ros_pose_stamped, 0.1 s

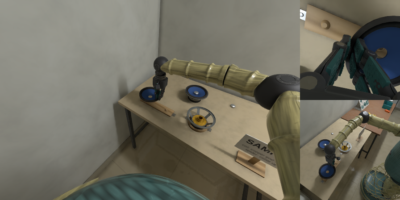R 685 326 101, 0 0 -100, 0 100 0, 11. Base. Camera 120 45 652, 62 39 -68, 53 -85 0
pose: {position: {x: 0.6853, y: 0.3263, z: 0.1013}, orientation: {x: -0.002, y: 1.000, z: -0.001, w: 0.002}}
gripper: {position: 0.0108}
base: {forward: 0.0000, left: 0.0000, turn_left: 0.000}

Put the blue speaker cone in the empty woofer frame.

pose: {position: {x: 0.6848, y: 0.2814, z: 0.1263}, orientation: {x: -0.002, y: 1.000, z: -0.001, w: -0.001}}
gripper: {position: 0.0000}
base: {forward: 0.0000, left: 0.0000, turn_left: 0.001}
